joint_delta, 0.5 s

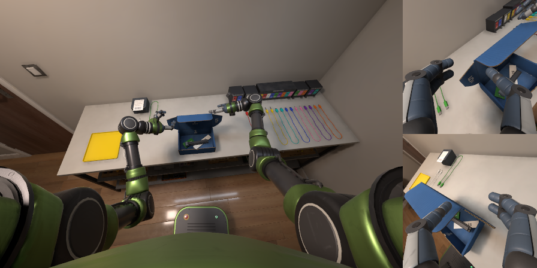R joints 7 33 58 75 -102 40, 709 -89 1054, 42 67 -61, 64 -70 -32, 68, tips 0 -43 145, 12 42 146, -12 42 147. L joints 15 6 106 57 -99 22, 617 190 1084, 81 -38 -45, -54 -77 -32, 59, tips 0 39 145, 12 -37 146, -12 -38 146. Torso joints 747. Base. Head 0 58. Camera 104 0 1739, 53 0 -85, 0 -100 0

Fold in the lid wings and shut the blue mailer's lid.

R500500501500500500499t500501500i500500500m500501500 L502608327611473649505t500502500i500497500m500497500 B500500500 E501500
